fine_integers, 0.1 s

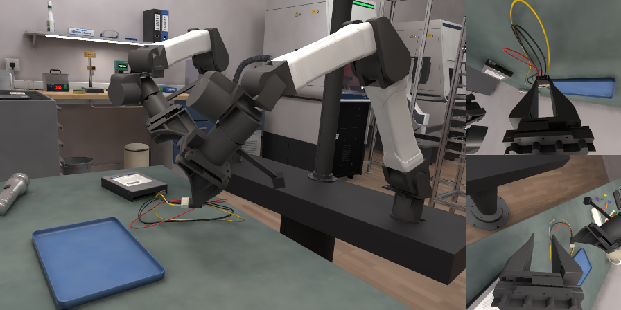R 374 -72 155, -20 68 -71, 60 65 46, 34. L 489 85 75, 32 -55 -77, 56 77 -31, 22. Camera 884 602 312, -66 -72 -23, -74 66 6
37422,-7160,15536,-7290,-24665,-9012,3411,48929,8504,7469,6742,24849,-6500,2236

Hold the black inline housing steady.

38608,-8170,15951,-7523,-24280,-9571,3411,47796,5878,7828,7177,25051,-8114,1236
